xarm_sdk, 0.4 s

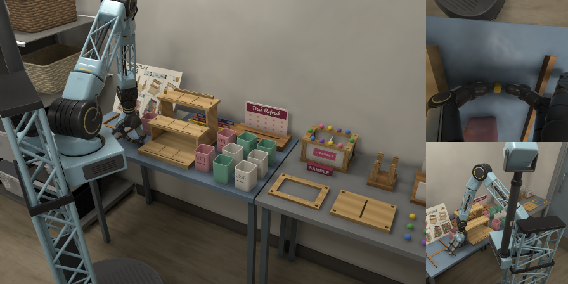R 371 424 3, -3 5 -100, -46 88 6, 27, tips 0 -26 156, 30 124 157, 0 25 160, -30 125 157. Base. Camera -137 -1249 1020, 43 74 -52, 85 -52 -3
arm.set_servo_cartesian([371.0, 424.2, 3.3, 176.4, -0.1, -152.4])
arm.set_gripper_position(151)
arm.move_thumb(0.0, -25.5, 156.3)
arm.move_index(30.3, 124.4, 157.3)
arm.move_middle(0.0, 24.8, 159.9)
arm.move_ring(-30.3, 125.0, 156.7)
base.move(0.0, 0.0, 0.0)

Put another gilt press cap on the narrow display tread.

arm.set_servo_cartesian([369.4, 425.9, 4.1, 176.2, -0.1, -152.4])
arm.set_gripper_position(105)
arm.move_thumb(0.0, -22.6, 158.3)
arm.move_index(30.3, 124.8, 157.2)
arm.move_middle(0.0, 19.9, 159.9)
arm.move_ring(-30.3, 125.0, 157.0)
